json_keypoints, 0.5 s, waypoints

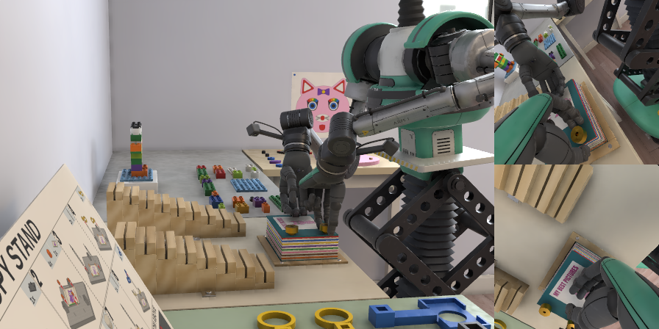R 365 157 94, 14 93 -35, 0 -35 -94, 14, tips 15 32 124, 21 61 125, 4 61 125, -13 62 121, -28 64 110. L 315 254 73, 1 1 -100, -2 100 1, 31, tips 15 -24 125, 24 -70 126, 6 -70 126, -10 -40 66, -22 -39 58. Base. Camera 664 1334 391, -17 -97 -17, -99 17 1
{"right": {"points": [347.8, 45.3, 136.0, 364.7, 162.5, 110.2, 364.7, 150.6, 78.5], "thumb": [15.1, 32.5, 124.0], "index": [20.7, 61.5, 125.5], "middle": [4.0, 61.2, 125.0], "ring": [-12.7, 62.0, 121.3], "little": [-27.6, 64.5, 109.6]}, "left": {"points": [314.5, 252.9, 193.3, 314.7, 279.5, 73.5, 315.6, 228.0, 73.1], "thumb": [14.7, -23.5, 125.0], "index": [23.5, -70.2, 125.9], "middle": [6.4, -69.7, 125.6], "ring": [-9.6, -40.1, 65.8], "little": [-21.7, -39.1, 58.0]}, "base": [0.0, 0.0, 0.000]}

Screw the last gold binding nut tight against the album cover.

{"right": {"points": [347.7, 44.9, 132.0, 364.7, 162.8, 108.0, 364.6, 149.4, 72.3], "thumb": [15.1, 33.2, 124.0], "middle": [3.0, 69.2, 127.0], "ring": [-12.7, 61.8, 121.3]}, "left": {"points": [314.1, 254.3, 193.3, 306.8, 263.2, 73.2, 323.5, 244.3, 73.4], "thumb": [14.8, -32.0, 124.0], "index": [23.6, -61.5, 125.1], "middle": [6.6, -63.8, 125.2], "ring": [-9.6, -40.2, 65.9], "little": [-20.6, -39.1, 59.5]}, "base": [0.2, 0.0, 0.000]}
